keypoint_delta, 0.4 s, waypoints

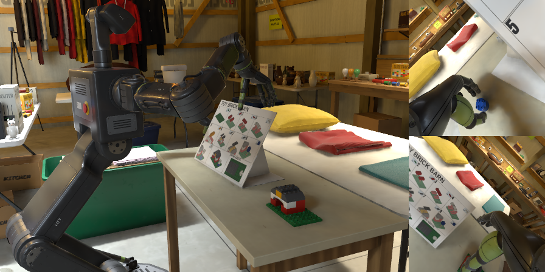R 160 187 1210, 0 100 0, 81 0 58, 96, tips 15 -12 123, 21 106 124, 4 106 125, -13 107 122, -28 104 102. L 31 460 1761, 0 100 -1, -100 0 -8, 44, tips 15 -17 124, 24 -76 125, 6 -76 125, -10 -40 66, -21 -39 59. Base. Camera 496, -1 23 97, 100 3 0

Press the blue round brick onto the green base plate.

R500500500 L499511500506500500497500500t500500500i500500500m500501500r499500500l500500499 B500500500
